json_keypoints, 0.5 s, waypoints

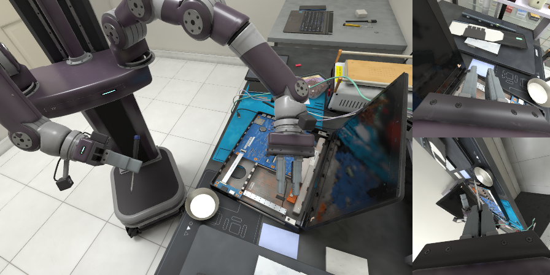R 458 96 893, 43 76 -49, -67 -9 -74, 9. L 646 393 853, 71 -46 -54, -54 -84 -1, 20. Camera 811 177 1291, -66 19 -73, 38 92 -10
{"right": {"points": [405.9, 5.0, 951.3, 467.4, 97.3, 903.2, 448.0, 94.6, 882.1]}, "left": {"points": [560.5, 448.2, 917.6, 634.9, 376.6, 853.2, 656.7, 410.3, 853.4]}}

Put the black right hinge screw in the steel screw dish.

{"right": {"points": [405.1, 4.5, 951.3, 463.6, 96.4, 900.0, 450.2, 94.6, 885.3]}, "left": {"points": [589.8, 450.3, 875.3, 664.1, 378.7, 810.9, 685.9, 412.5, 811.1]}}
